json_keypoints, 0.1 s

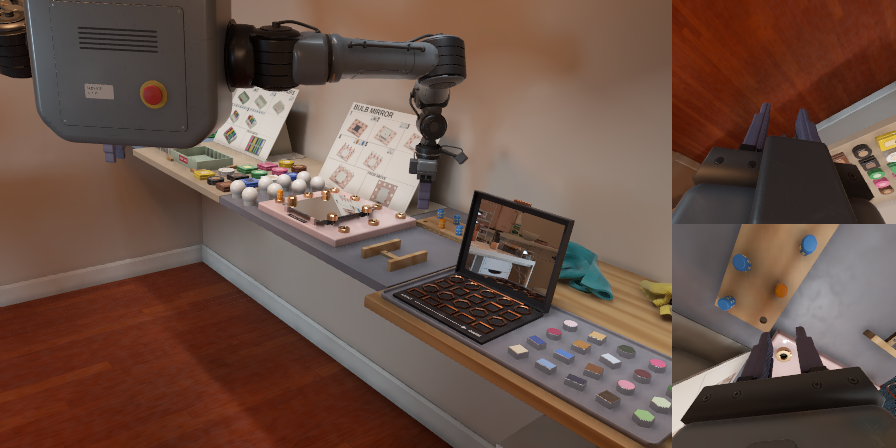R 428 -587 79, 0 0 -100, -100 9 0, 34. L 480 270 141, 0 0 -100, 99 -12 0, 38. Base. Camera -1100 -422 543, 94 4 -33, 6 -100 5
{"right": {"points": [427.8, -586.9, 198.9, 454.7, -589.0, 78.9, 401.1, -584.3, 78.9]}, "left": {"points": [480.1, 269.8, 261.3, 509.0, 266.2, 141.3, 451.3, 273.5, 141.3]}, "base": [0.0, 0.0, 0.000]}

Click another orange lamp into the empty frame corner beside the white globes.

{"right": {"points": [418.7, -627.2, 192.0, 445.6, -629.6, 72.1, 392.0, -625.0, 72.0]}, "base": [0.1, 0.0, 0.000]}
